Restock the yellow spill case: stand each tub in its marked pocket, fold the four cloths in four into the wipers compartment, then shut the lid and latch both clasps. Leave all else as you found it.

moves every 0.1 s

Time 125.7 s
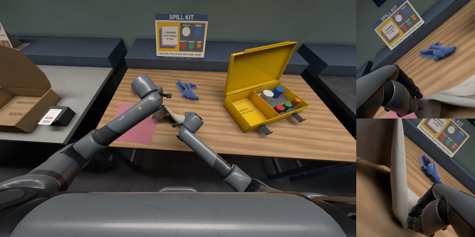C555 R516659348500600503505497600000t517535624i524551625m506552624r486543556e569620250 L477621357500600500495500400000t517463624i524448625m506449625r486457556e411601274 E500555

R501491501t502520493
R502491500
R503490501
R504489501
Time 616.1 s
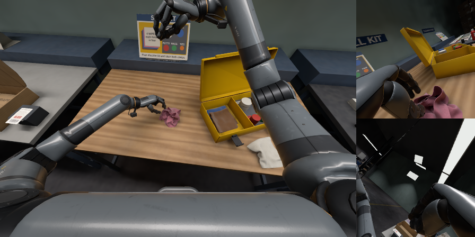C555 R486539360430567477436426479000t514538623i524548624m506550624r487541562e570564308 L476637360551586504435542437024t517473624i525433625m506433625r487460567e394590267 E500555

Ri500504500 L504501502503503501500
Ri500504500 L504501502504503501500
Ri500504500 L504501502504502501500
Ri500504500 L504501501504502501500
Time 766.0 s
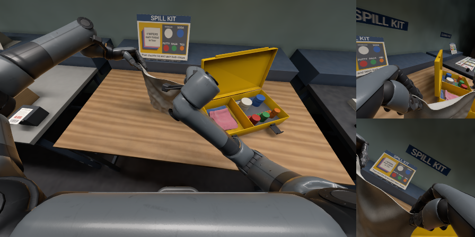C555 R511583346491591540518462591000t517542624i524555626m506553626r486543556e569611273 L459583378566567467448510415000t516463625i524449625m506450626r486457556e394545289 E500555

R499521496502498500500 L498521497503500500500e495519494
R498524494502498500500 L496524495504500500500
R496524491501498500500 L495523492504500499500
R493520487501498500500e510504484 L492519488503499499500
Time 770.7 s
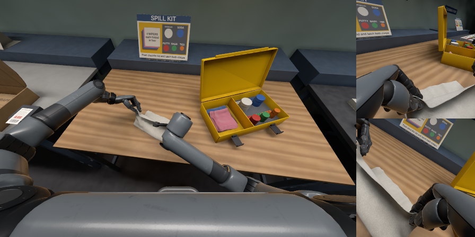C555 R497638328485599495516508598000t517543624i524555626m506553626r486543556e566620253 L443638358554576463447496415000t516463625i524449625m506450626r486457556e389576272 E500555

R510518519493502501500e506495514 L509517516494498505500
R508518517494502501500e504496511 L508517514495498504500
R508518514495502501500e501498507 L506517512495498504500
R506516510496502501500e500499503 L505516509496498504500
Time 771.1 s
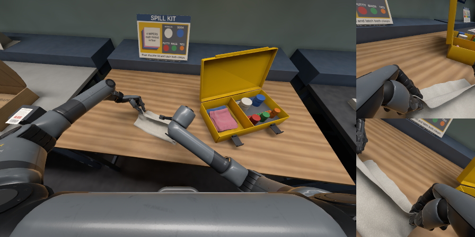C555 R500645335483598485519518597000t517543624i524555626m506553626r486543556e567618257 L446645364550575457450485415000t516463625i524449625m506450626r486457556e396579281 E500555

R505514508496502501500 L504514507497498503500
R505513507497502501500 L504512507497498502500
R504514507497502501500 L504513506496499502500
R504514507497502501500 L504513507497499502500
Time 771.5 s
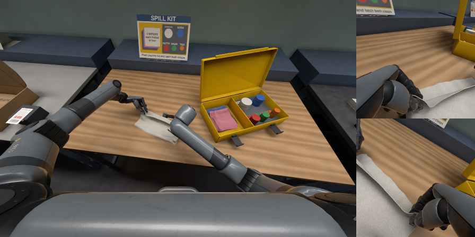C555 R502652339482596480521523595000t517543624i524555626m506553626r486543556e567618259 L448651367548574454453478415000t517463625i524449625m506450626r486457556e402581286 E500555

R505513507497502501500 L504512507497498502500
R504511506498501500500 L504510506497498502500
R503509505498501500500 L503508504498499502500
R502505503 L501505502
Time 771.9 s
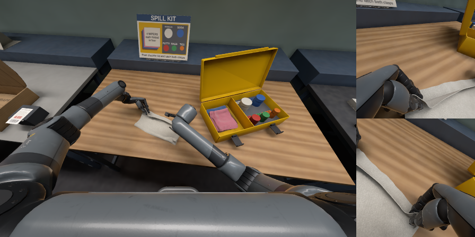C555 R504656341481595477522527594000t517543624i524555626m506553626r486543556e566618260 L449656369548574452455474415000t517463625i524449625m506450626r486457556e408582290 E500555

L501501501500500501500
L500500500
hold
hold
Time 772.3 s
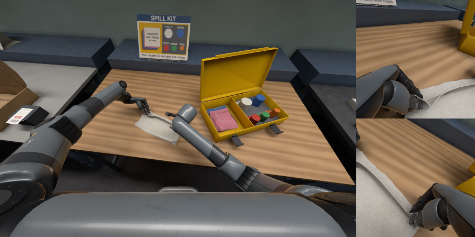C555 R504657342480595477523528593000t517543624i524555626m506553626r486543556e566618260 L449657369547574452455473415000t517463625i524449625m506450626r486457556e409582290 E500555

hold
hold
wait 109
R501500501 L501500502
R502501502 L502500503
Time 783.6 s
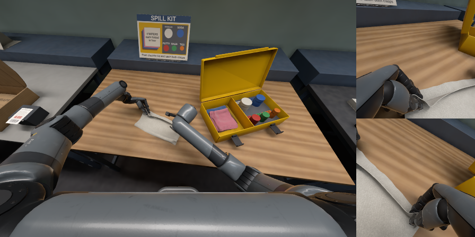C555 R504657342480595477523528593000t517543624i524555626m506553626r486543556e566618260 L449657370547574452456473415000t517463625i524449625m506450626r486457556e409582290 E500555

R503501503 L503500504
L502501504
R501500501 L502500502
hold
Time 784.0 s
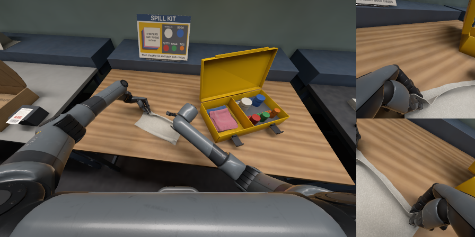C555 R505658342480595477523528593000t517543624i524555626m506553626r486543556e566617260 L450657371547574452455473415000t517463625i524449625m506450626r486457556e411582292 E500555

hold
L499500500
hold
hold
R501500501 L501499501
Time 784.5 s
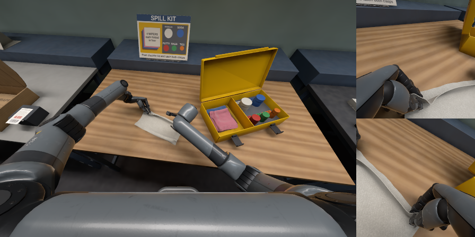C555 R505658343480595477523528593000t517543624i524555626m506553626r486543556e566617261 L450657371547574452456473415000t517463625i524449625m506450626r486457556e411582292 E500555

R501499501t501512495i499493497m500494496r500499502 Lt502484494i500506497m500505496r500501502
R501499501t500496499i500504499m500506498r500498506 L501499502t501499497i501493500m500492498r500502506
R501499501t500484499i501514500m500514498r500499506 L501499502t500510499i501489500m500483500r500501507
R501499501t500482500i501512499m500515499r500499506 L502499502t500513499i502483499m500482500r500500507
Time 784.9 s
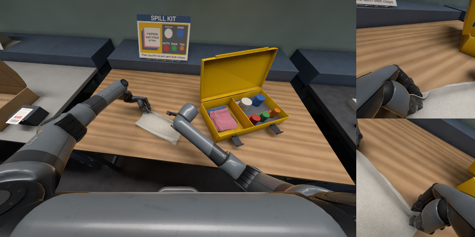C555 R505657343480595477523528593005t517538623i525560625m506559624r487541561e566617261 L450656372547574452456473415004t517464623i524444625m506442624r487459561e412582292 E500555

R501499501t500485500r500499505 L501499502t500512500i501486499r500501505
R501498502t500494500m500504500 L500498502i501492500m500496500
R501498502r500500502 L500497503t500502500i500498500
R502497504 L500495506
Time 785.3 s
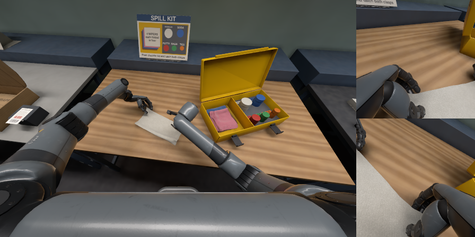C555 R506657344480595477523528593028t517525623i526569624m506569624r487540566e566617261 L451656373547574452456473415028t517475623i526431625m506431625r487460566e413581293 E500555

R504495506 L500494508
R505494507 L500493508500499500500
R504493507500499500500 L499493506
R502493505501497501500 L497492504500498501500
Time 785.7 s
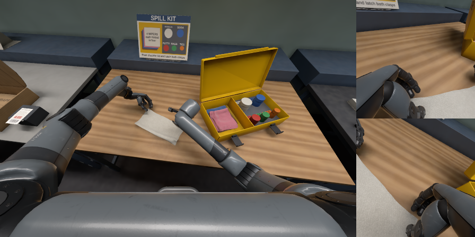C555 R507655346480595477523528593028t517525623i526569624m506569624r487540567e567616263 L451653376547574452456473414028t517476623i526431624m506431625r487460566e416580296 E500555

R501492503501496501500 L496492500501496502500
R500490502501495501500 L495491496501494502500e472495486
R499488502501493501500 L494488492501493503500
R499486503502490502500 L493486489501491504500
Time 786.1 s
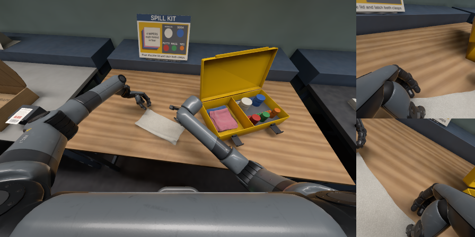C555 R507650348481595476514526595028t517525623i526569624m506569624r487540567e568616265 L448648375548576457464472411028t517476623i526431624m506431625r487460566e406577291 E500555

R499483503502489502500 L492485488502489504500
R499482503502488503500 L492484487502488504500
R498482503502488503500 L492483487502489505500
R498482504502488502500 L492482487502489505500
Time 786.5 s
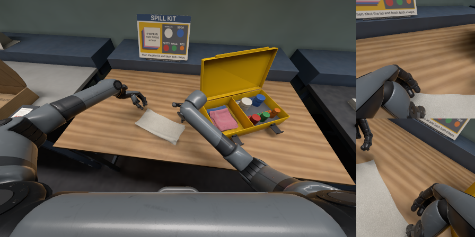C555 R507644349481595476499524597028t517525623i526569624m506569624r487540567e571614267 L446643371550580466479473406028t517476623i526431624m506431625r487460566e392571280 E500555

R498482504502488502500 L491483487501488504500
R499482503502488503500e508492509 L491483488501488504500
R498482503502488503500 L492484488502488504500
R498482504502488503500 L492483487502488505500
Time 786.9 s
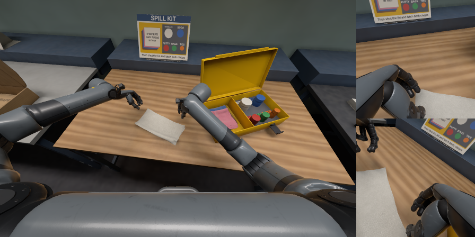C555 R506635351483596476478520595028t517525623i526569624m506569624r487540567e574611271 L441635365549585479500475403028t517476623i526431624m506431625r487460566e384563271 E500555

R499483503501488502500 L492483488501489504500
R499484503501489502500 L493485490501490503500
R499487502501491502500 L495488491501491503500
R499491502501494502500 L496491494501494503500
